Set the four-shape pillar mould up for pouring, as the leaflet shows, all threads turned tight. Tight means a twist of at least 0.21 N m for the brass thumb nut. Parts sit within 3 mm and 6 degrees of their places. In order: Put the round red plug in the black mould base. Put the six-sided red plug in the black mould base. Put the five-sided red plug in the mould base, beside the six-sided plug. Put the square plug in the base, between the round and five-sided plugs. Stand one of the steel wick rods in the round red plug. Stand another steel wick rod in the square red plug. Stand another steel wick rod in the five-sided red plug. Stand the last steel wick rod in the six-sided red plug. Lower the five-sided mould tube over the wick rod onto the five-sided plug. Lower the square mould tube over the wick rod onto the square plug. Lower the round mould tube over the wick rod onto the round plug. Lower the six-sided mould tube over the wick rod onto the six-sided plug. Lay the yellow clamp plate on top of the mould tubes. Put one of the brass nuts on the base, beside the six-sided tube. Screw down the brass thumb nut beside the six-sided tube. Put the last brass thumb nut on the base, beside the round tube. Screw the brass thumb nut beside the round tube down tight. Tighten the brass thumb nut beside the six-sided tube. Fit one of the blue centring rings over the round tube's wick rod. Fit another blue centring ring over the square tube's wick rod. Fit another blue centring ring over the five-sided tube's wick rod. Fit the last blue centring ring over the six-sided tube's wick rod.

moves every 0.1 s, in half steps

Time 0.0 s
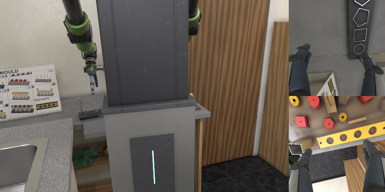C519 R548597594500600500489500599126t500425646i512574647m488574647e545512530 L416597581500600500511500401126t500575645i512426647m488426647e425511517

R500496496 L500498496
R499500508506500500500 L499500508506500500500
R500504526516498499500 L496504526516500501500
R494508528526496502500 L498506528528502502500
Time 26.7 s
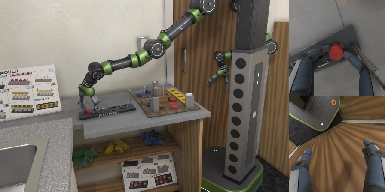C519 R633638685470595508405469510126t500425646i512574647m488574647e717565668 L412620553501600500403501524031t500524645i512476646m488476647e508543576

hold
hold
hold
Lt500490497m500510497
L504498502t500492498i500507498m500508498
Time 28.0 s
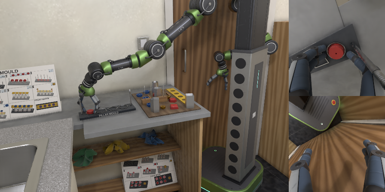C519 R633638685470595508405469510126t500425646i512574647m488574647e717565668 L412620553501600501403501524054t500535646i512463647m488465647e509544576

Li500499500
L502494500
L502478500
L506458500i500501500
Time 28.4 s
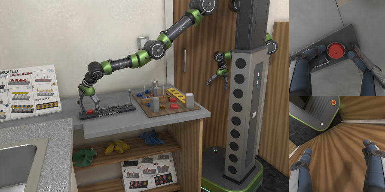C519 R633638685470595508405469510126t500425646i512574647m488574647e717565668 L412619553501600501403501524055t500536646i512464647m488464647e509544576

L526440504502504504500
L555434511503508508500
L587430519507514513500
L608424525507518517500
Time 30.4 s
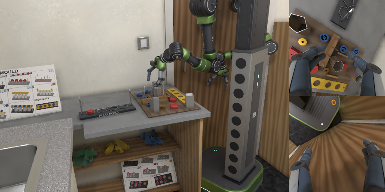C519 R633638685470595508405469510126t500425646i512574647m488574647e717565668 L507593583458591505444471578055t500536646i512464647m488464647e599581616

L619526540496526496500
L602540528496512478500
L581554517495498463500
L568564506496492455500
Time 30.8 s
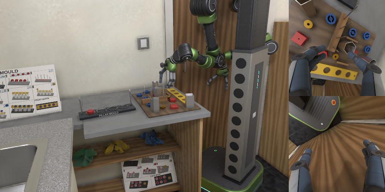C519 R633638685470595508405469510126t500425646i512574647m488574647e717565668 L522598588466594505448477582055t500536646i512464647m488464647e608575628

L556574499496490453500
L549578492496488455500
L539570489495490459500
L531560491495492467500
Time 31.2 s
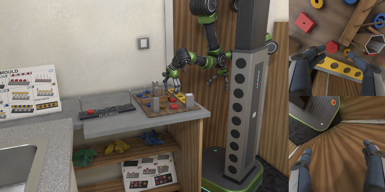C519 R633638685470595508405469510126t500425646i512574647m488574647e717565668 L532611587493600502439494579055t500536646i512464647m488464647e611575627

L519540492496494478500
hold
hold
L500500500500500500500
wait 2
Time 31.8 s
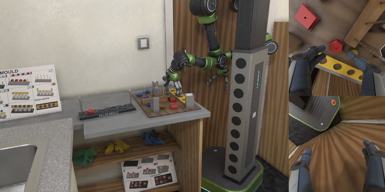C519 R633638685470595508405469510126t500425646i512574647m488574647e717565668 L534615587500600500437500578055t500536646i512464647m488464647e611575625

L498516496t500499500m500501500
L499532494t500496499i500503499m500503499
L499542494t500497500i500503500m500503500
L498538496t500497500
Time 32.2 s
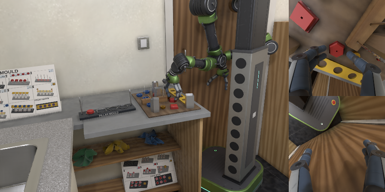C519 R633638685470595508405469510126t500425646i512574647m488574647e717565668 L534620586500600500437500578050t500533645i512466646m488467646e611575626

L500526498t500493499i500506500m500506500
Lt500498500i500501500m500501500
Lt500502500
Li500499500
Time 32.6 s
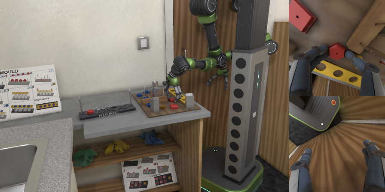C519 R633638685470595508405469510126t500425646i512574647m488574647e717565668 L534622586500600500437500578046t500532645i512468646m488469646e611575626

hold
hold
Lt500496500i500505500m500505500
hold
Lt500496500
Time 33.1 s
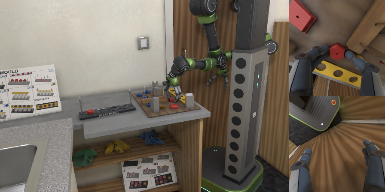C519 R633638685470595508405469510126t500425646i512574647m488574647e717565668 L534622586500600500437500578042t500531645i512471646m488471646e611575626

Lt500496500i500505500m500505500
Lt500496500i500505500m500505500
Lt500496500m500505500
Lt500499500i500501500m500501500
Lt500495499i500503499m500503499
Lt500491497i500506498m500506498
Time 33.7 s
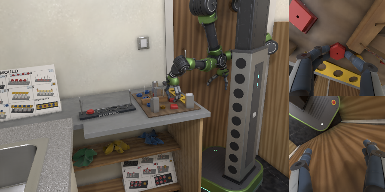C519 R633638685470595508405469510126t500425646i512574647m488574647e717565668 L534622586500600500437500578036t500528645i512475647m488475647e611575626

Lt500489497i500508498m500508498
Li500508498
Li500509498m500508498
L498494500
L498484500
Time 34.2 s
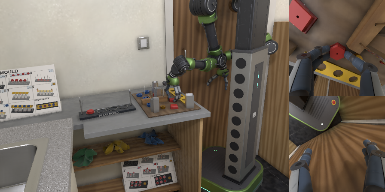C519 R633638685470595508405469510126t500425646i512574647m488574647e717565668 L534622586500600500437500578034t500527645i512475646m488476646e611575626

L496464498501500506500
L493438493507500517500
L489414489510500527500
L483394487515500535500
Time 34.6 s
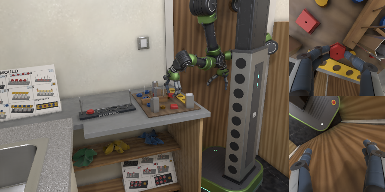C519 R633638685470595508405469510126t500425646i512574647m488574647e717565668 L532612585490599503437491577034t500527645i512475646m488476646e609575628

L479388484517500542500
L473390484516500544500
L459402483515500539500
L437416483513500531500
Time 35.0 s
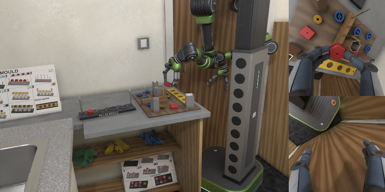C519 R633638685470595508405469510126t500425646i512574647m488574647e717565668 L527594583467594512442470575034t500527645i512475646m488476646e601577630

L411436483508500519500
L387458483
L369476485502500502500
L361488484500502498500
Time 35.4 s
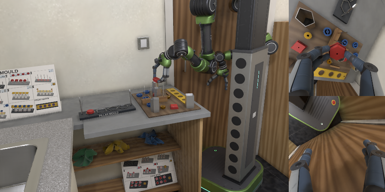C519 R633638685470595508405469510126t500425646i512574647m488574647e717565668 L509587580463592514443465575034t500527645i512475646m488476646e594582615

L357494484499506494500
L357494482497514488500
L355492480497522484500
L355492480496526482500
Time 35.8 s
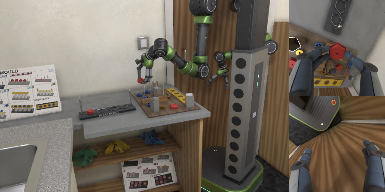C519 R633638685470595508405469510126t500425646i512574647m488574647e717565668 L486586577471594516448470580034t500527645i512475646m488476646e576583597

L357502476496528480500
L365520477494530477500
L384548476490530477500
L408580476482528478500
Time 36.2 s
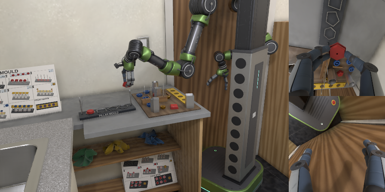C519 R633638684470595508405469510126t500425646i512574647m488574647e717565668 L464591573486598516458480589034t500527645i512475646m488476646e551577585

L440606479477526482500
L469622481475522484500
L489618485479520488500
L501602488483516491500
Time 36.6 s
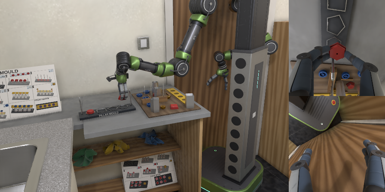C519 R633638685470595508405469510126t500425646i512574647m488574647e717565668 L458610570497600505469494595034t500527645i512475646m488476646e543574584

L503570492486512495500
L504538496492506497500
hold
hold
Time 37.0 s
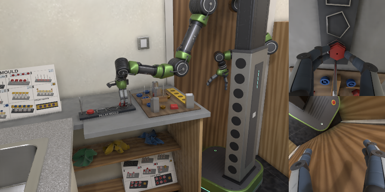C519 R633638684470595508405469510126t500425646i512574647m488574647e717565668 L459617569499600501473499596034t500527645i512475646m488476646e542574585

L502500500
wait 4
L504496500
hold
hold
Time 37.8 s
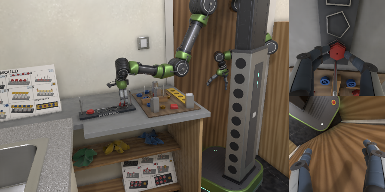C519 R633638684470595508405469510126t500425646i512574647m488574647e717565668 L459617569499600501472499596034t500527645i512475646m488476646e543574585

hold
hold
L500500498498500498500
L500504496
L500506496
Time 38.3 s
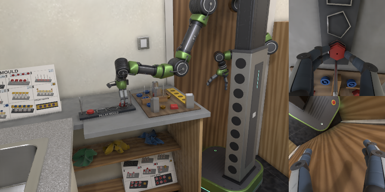C519 R633638684470595508405469510126t500425646i512574647m488574647e717565668 L459617568500600500472500596034t500527645i512475646m488476646e542573585

L500508498
L502508500
L502510500
L502510500
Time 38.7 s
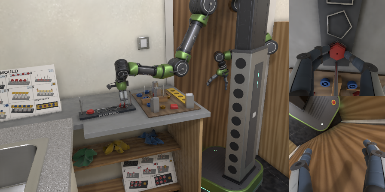C519 R633638684470595508405469510126t500425646i512574647m488574647e717565668 L459619568500600500473500596034t500527645i512475646m488476646e542573585

L502510500
L502508500
L502506500
hold
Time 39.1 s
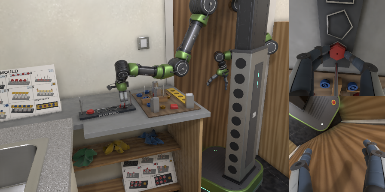C519 R633638685470595508405469510126t500425646i512574647m488574647e717565668 L459620568500600500472500596034t500527645i512475646m488476646e542573585

L502506502
L502498500
hold
hold
hold
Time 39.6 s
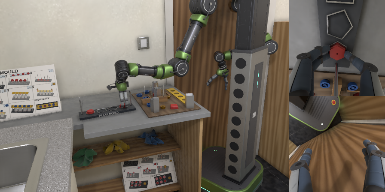C519 R633638684470595508405469510126t500425646i512574647m488574647e717565668 L459620568500600500472500596034t500527645i512475646m488476646e542573585

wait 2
Lt500494499i500505499m500505499
Lt500499500i500501500m500501500
Lt500501500i500499500m500499500
Lt500502500i500497500m500497500
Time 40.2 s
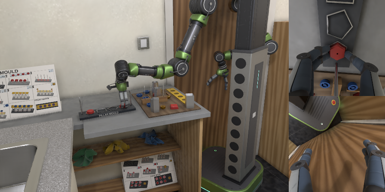C519 R633638685470595508405469510126t500425646i512574647m488574647e717565668 L459620568500600500472500596036t500528645i512475646m488476646e542573585

Lt500503500i500496500m500496500
Lt500505500i500494500m500493500
Lt500504500
L502498502
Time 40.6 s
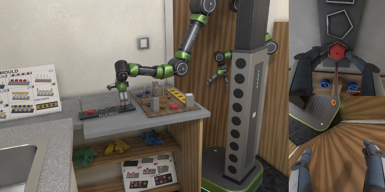C519 R633638684470595508405469510126t500425646i512574647m488574647e717565668 L459620568500600500472500596046t500533645i512469647m488469647e542573585

hold
Li500499500
L502490500
L502470500
L493448507
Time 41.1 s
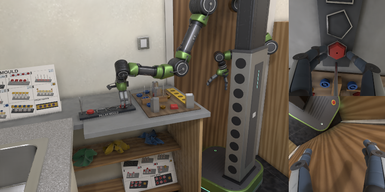C519 R633638684470595508405469510126t500425646i512574647m488574647e717565668 L459620568500600500472500596049t500533645i512468646m488468647e542573585

L474430524500504500500
L450428546500510500500
L428436568500516500500
L415452583500520500500
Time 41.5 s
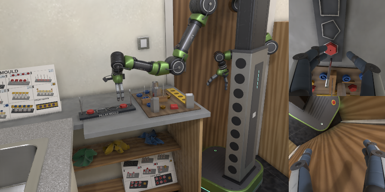C519 R633638684470595508405469510126t500425646i512574647m488574647e717565668 L452608574500600500476500597049t500533645i512468646m488468647e536570585

L404472592500522500500
L406488593500522500500
L417496583500520500500
L438498565500516500500
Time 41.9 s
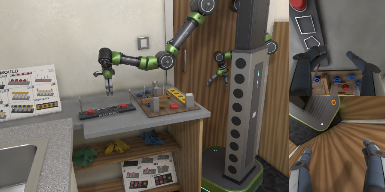C519 R633638685470595508405469510126t500425646i512574647m488574647e717565668 L437605588501600500488500599049t500533645i512468646m488468647e522561589

L465498539
hold
hold
hold
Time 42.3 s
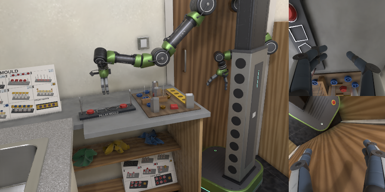C519 R633638685470595508405469510126t500425646i512574647m488574647e717565668 L432605593501600499493501600049t500533645i512468646m488468647e517558590

hold
hold
B496501499
B487503497
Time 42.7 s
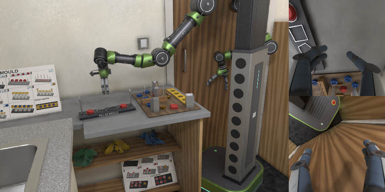C519 R633638684470595508405470510126t500425646i512574647m488574647e717565668 L432605593501600499493501600049t500533645i512468646m488468647e517558590

B476506494
B466509492
L507494493 B457512490
B449514488
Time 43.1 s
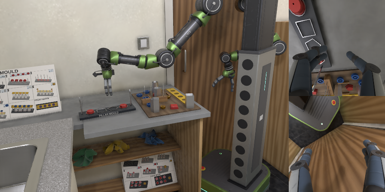C519 R642638670470595509406469513126t500425646i512574647m488574647e725565655 L439605584501600500495501600049t500533645i512468646m488468647e523558581

B442516485
B437517484
B433519483
B431519483
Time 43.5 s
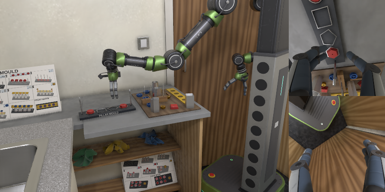C519 R657638646471595510406469517126t500425646i512574647m488574647e738565627 L450605570501600499500501600049t500533645i512468646m488468647e533558563

B430519483
B432518484
B434518484
B439517485
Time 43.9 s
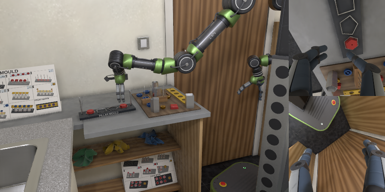C519 R670638622471595511407469521126t500425646i512574647m488574647e751565597 L460605554501600500504500600049t500533645i512468646m488468647e544558542

B445515486
B452513488
B460511490
B470508493
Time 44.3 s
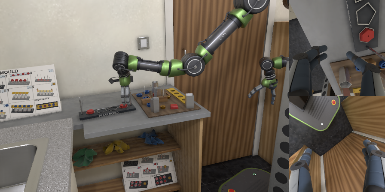C519 R679638602471595513408469524126t500425646i512574647m488574647e760565574 L467605542501600500507500600049t500533645i512468646m488468647e551558526

B480505495
B490503497
B496505498
B496513496
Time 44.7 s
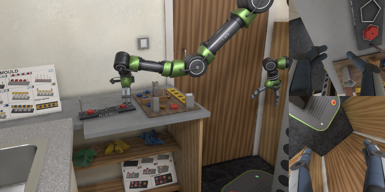C519 R682638596471595513408469525126t500425646i512574647m488574647e762565567 L469605539501600499509500600049t500533645i512468646m488468647e553558522

B491524492
B486536488
L497502488502500500500 B483545485
B480553482
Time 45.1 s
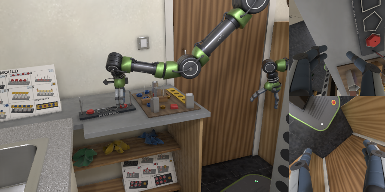C519 R674638583472595514409469528126t500425646i512574647m488574647e755565553 L459605533500600499512500599049t500533645i512468646m488468647e544558514

L498502496 B478558480
B477562479
B477563478
B477562479
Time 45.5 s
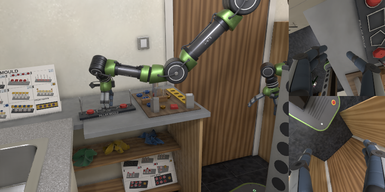C519 R661638561473595515411469534126t500425646i512574647m488574647e740565527 L443605524501600500518500598049t500533645i512468646m488468647e527558501

B478559480
B480554482
B483546484
B486537487
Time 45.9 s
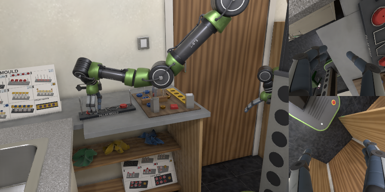C519 R648638543474595517413469538126t500425646i512574647m488574647e725565504 L429605516501600500523500597049t500533645i512468646m488468647e512558489

B490526491
B494515495
hold
hold
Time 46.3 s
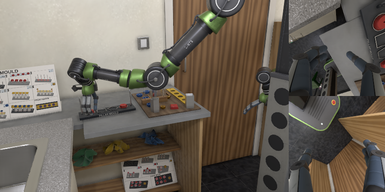C519 R645638538474595517413469539126t500425646i512574647m488574647e720565496 L426605515501600500524500597049t500533645i512468646m488468647e507558485

hold
hold
hold
hold
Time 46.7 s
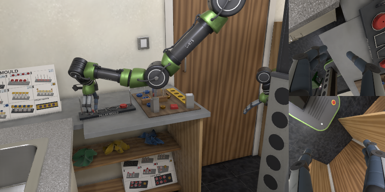C519 R646638539474595517413469539126t500425646i512574647m488574647e720565497 L426605515501600500524500597049t500533645i512468646m488468647e506558486

hold
hold
hold
L516496525500510500500t500502500i500498500m500498500
